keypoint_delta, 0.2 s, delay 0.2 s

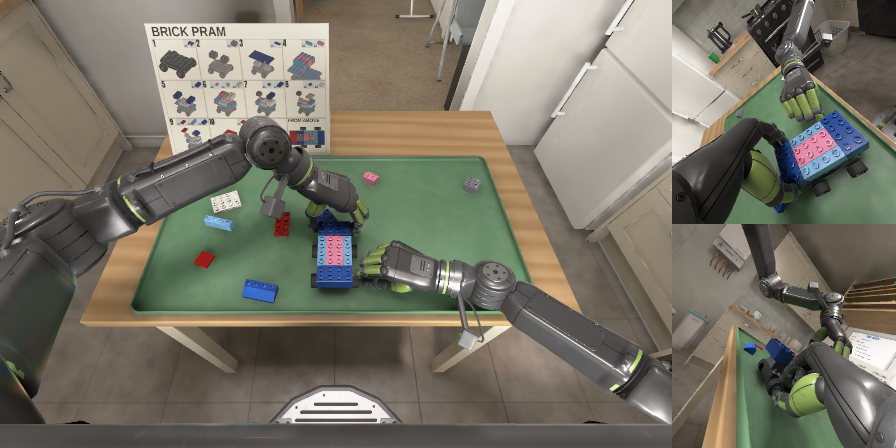R 52 561 262, -68 71 18, -68 -71 19, 4, tips 15 33 125, 16 60 126, 6 44 74, -10 40 66, -21 39 60. L -2 507 345, -1 100 -1, -100 -1 0, 57, tips 15 -10 124, 24 -82 125, 6 -82 125, -10 -42 56, -22 -41 51. Base. Head 0 55. Camera 595, 0 82 57, 100 0 0

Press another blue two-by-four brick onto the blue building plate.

R499504500500499500506506499t500501499i501491497m500500500r500500500l500500500 L500507500516500499486499499t503464492i499518498m499518496r500500500l500500500 B500500500 E501500
